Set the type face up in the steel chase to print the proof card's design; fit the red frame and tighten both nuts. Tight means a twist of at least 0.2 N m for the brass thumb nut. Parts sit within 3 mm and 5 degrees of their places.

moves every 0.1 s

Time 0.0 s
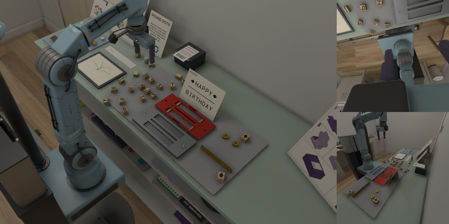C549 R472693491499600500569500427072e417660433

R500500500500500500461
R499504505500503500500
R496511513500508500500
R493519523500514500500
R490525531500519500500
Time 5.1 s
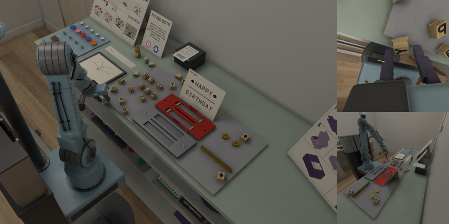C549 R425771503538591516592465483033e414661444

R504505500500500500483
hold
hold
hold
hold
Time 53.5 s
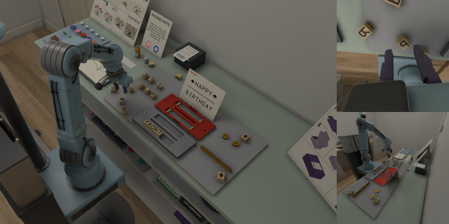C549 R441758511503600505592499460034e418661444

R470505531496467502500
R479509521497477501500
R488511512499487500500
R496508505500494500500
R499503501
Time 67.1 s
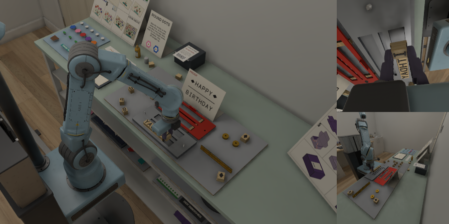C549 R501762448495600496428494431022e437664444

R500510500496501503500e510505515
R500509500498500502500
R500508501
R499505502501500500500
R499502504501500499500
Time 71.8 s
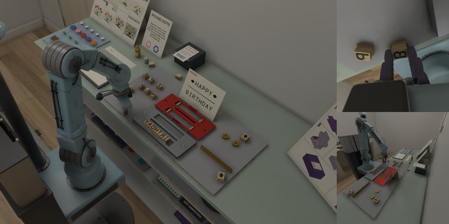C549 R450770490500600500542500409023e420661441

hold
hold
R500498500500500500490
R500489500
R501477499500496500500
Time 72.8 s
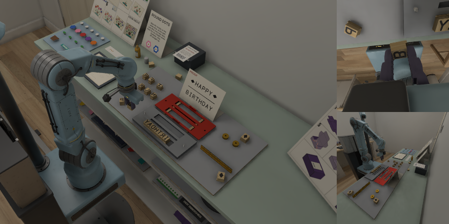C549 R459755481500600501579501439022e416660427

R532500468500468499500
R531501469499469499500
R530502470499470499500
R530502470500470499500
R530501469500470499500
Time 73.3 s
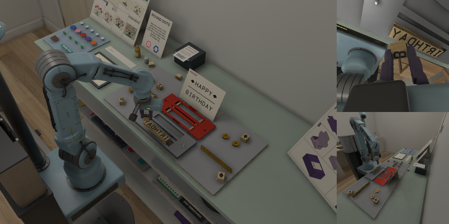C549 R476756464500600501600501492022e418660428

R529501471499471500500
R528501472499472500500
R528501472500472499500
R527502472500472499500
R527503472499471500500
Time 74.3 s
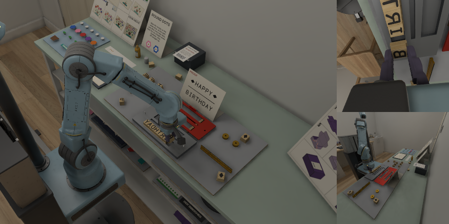C549 R500760441499600500573501568022e433663441

hold
R501504499498499501500
R501509498497499503500
R501510498497500503500
R500509499498500502500
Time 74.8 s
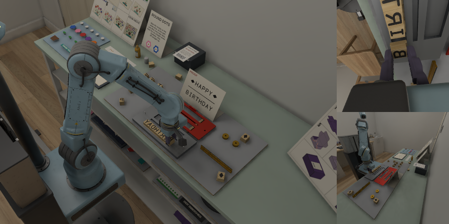C549 R500763440496600497572505569022e436664444

R499506502499500502500
R498503504499500501500
R497501504499500501500
R497500503498500502500
R499502501
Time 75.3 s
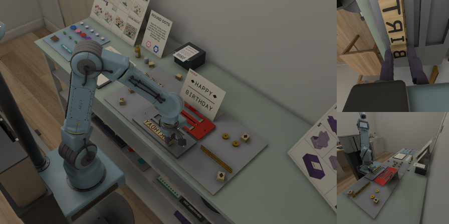C549 R499765442493600494572509569022e438665447

R500504500
R501504501
R501502502501500499500
R500503500503500497500
R500504500505500495500
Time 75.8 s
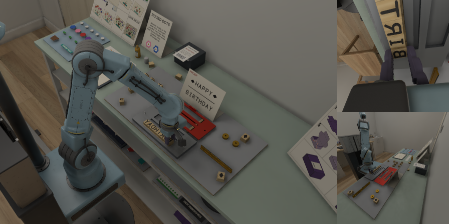C549 R499767442495600496572507569022e438665447

R500504499504500495500
R500503499503500496500
R499502500502500498500
hold
hold
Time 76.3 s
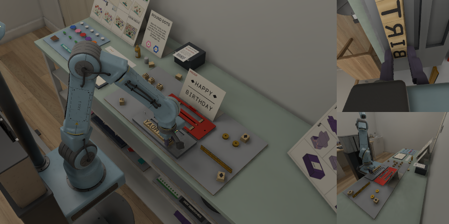C549 R499768441501600501573499569022e437664444

R500501500500500500510
R500501500500500500508
hold
hold
hold
R499498499
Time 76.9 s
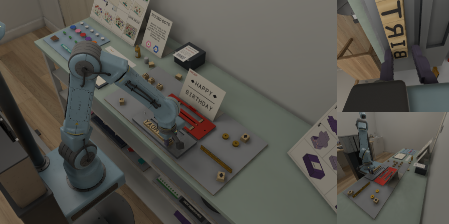C549 R499768441500600501573499569031e437664444

R499494499
R499486499500502500500
R503479497500505500500
R513476489500512500500
R526479480500519501503
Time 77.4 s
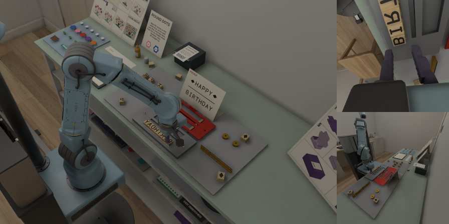C549 R501760439501600501579499562031e433663441

R537488472500523501500e529510518
R543498467500526500500e543516523
R545503466500526500500
R546503465500527500500
R546503465499527500500
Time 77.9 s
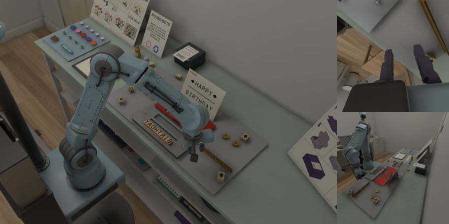C549 R524758422500600501598500519034e455672449

R544503466499526500500e549528503
R540504469500523499500e544527499
R534505475500520499500e537525495
R523508482500514500500e526519496
R513511490500508500500
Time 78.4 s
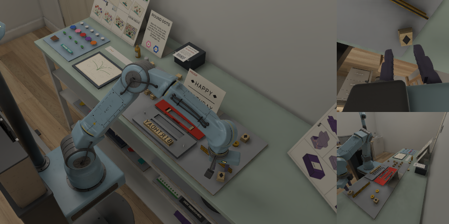C549 R544760407500600500598500479034e477685448

R505507496
R501503499
hold
hold
R501508501
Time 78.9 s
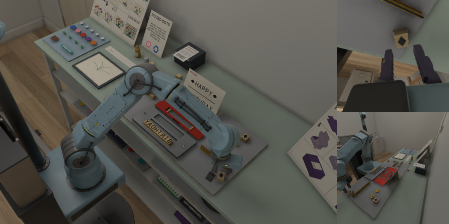C549 R545763406500600500597500476034e479687448

R503515502
R503518501
R501515500
R501511500
R501506500500500500482
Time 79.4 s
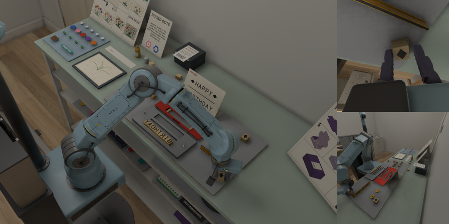C549 R546770407500600500597500476034e482690448

R501502499
hold
hold
hold
hold
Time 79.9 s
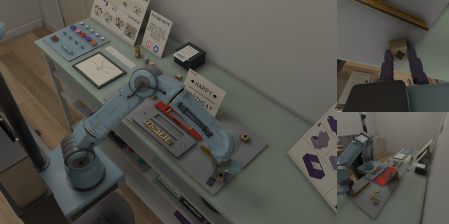C549 R546771406500600500597500476023e483690448

R500498500500500500490
R500487500500501500500
R499475502500504500500
R492466510500516500500e484490512
R484465521500528500500e478489524
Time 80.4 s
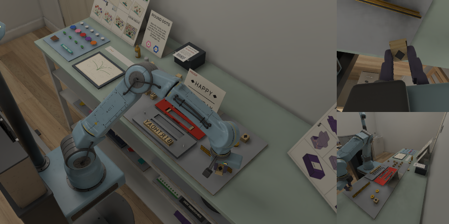C549 R544759409500600500592500460022e479687450

R475477534500535500500e472489533
R469492543500537500500e468491540
R466500549500537501500e466495545
R464502549500537501500e465500546
R464503548500538500500e464505547
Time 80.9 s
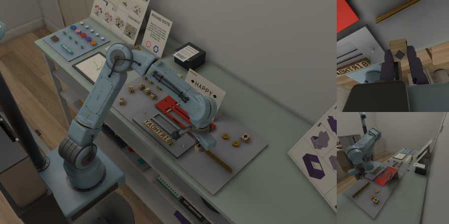C549 R527755433501600500545499411022e461683472

R465502548501538500500e464510548
R464502550501538501500e462516550
R462502552500540501500e459523552
R461502553500541501500e456530552
R460502554501542500500e455535550
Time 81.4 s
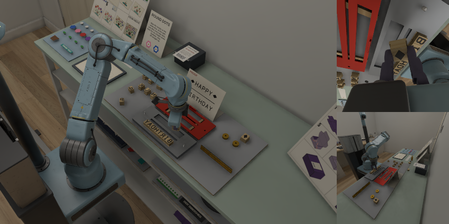C549 R506756460500600499473500404022e439693499

R462503551501540500500e456537544
R466504546501536501500e461537536
R474508536501528501500
R484512522500517501500
R492512511500509501500
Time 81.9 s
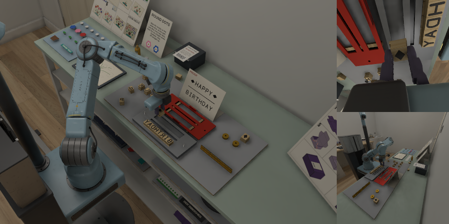C549 R492759479500600500429500430022e421711516

R497507504500504500500
R499502501
hold
hold
R499506501497500504500
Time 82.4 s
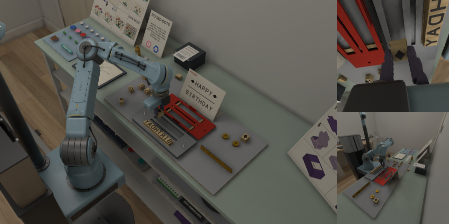C549 R492761479499600499427499431022e420713517

R499512502495500507500
R500513501495500506500
R500511500497500504500
R499509500
R500507501
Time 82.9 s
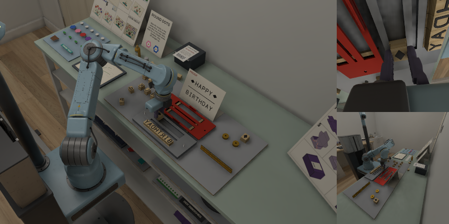C549 R492767480491599493428489432022e423716519

hold
R501502502501500499500
R500502502503500496500
R499503502505500495500
R499504502505500495500
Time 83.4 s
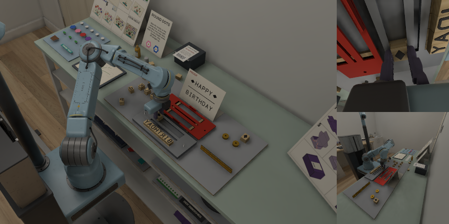C549 R491768480496600498427495432022e422717520

R500503501503500496500
R500502501502500498500
hold
hold
R500500500500500500500
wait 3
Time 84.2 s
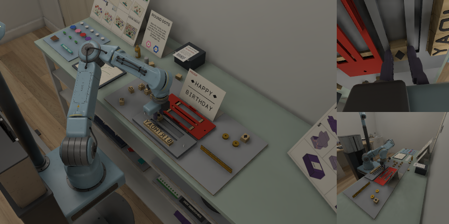C549 R491769480498600500427499431022e421717520

R500500500500500500510
R500500500500500500508
hold
hold
hold
R501498502
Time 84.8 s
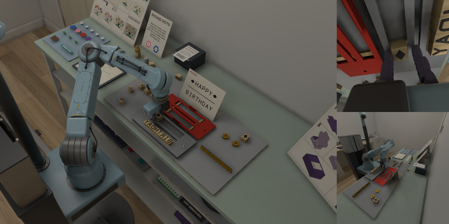C549 R491769480498600500427499431031e421717520

R501493502
R501484502500501500503
R500477506500502500500
R498473519500503500500
R497476534501505499500
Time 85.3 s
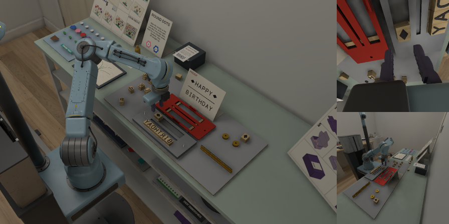C549 R491758487498600500425499434034e417712517

R496485547500506499500e483510506
R496493554500507500500e485518510
R495496557500507500500e488519509
R495496556501506500500e491517508
R495497557501506500500
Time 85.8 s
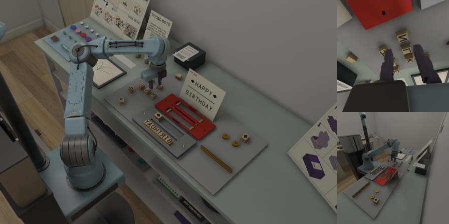C549 R488754516499600500417499444034e410720521

R496496554501506499500
R496497549501506499500
R497497541501505500500
R498499529501503500500
R499499519501502500500
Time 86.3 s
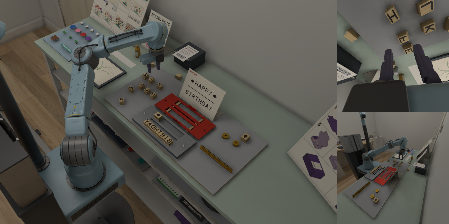C549 R486752538500600500412500452034e410726524

R500500509
hold
R500500500
hold
R499501503
R498503512500501500500
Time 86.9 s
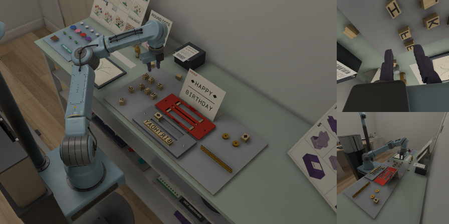C549 R486752540500600500412500453034e410726524

R496505523500502500500
R494507533500505500500
R493509540500508500500
R493511545500509500500e510514504
R492511547500509500500e511511502
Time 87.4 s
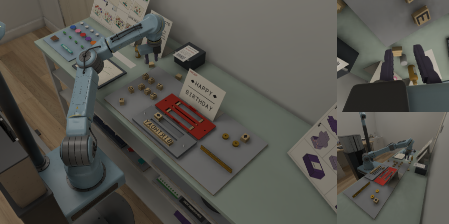C549 R483757561500600499407499464034e414733526

R492511542501509499500e512508503
R494512533501507499500e509507502
R496513521501505500500
R499512511
hold
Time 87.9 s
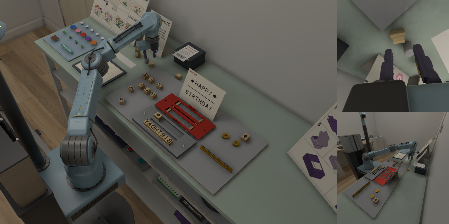C549 R480763573500600500404500473034e418738527

R500501500
hold
hold
R500499500
R500494500e501495500
R500488500e501488500
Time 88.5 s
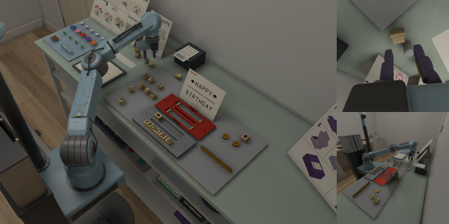C549 R480762573500600500404500473034e418737527

R501481500e501481500
R500476500e501476499
R500476500e501477499
R500479500e501480500
R500481500e500481500
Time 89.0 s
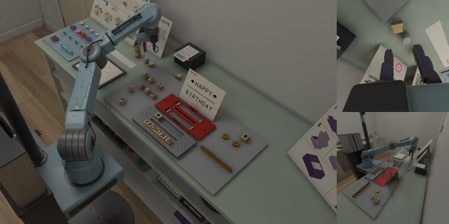C549 R480750573500600500404500473034e419726527

R500482500e500482500
R500483500e500483500
R500484500e500483500
R500484500e500484500
R500484500e499484501
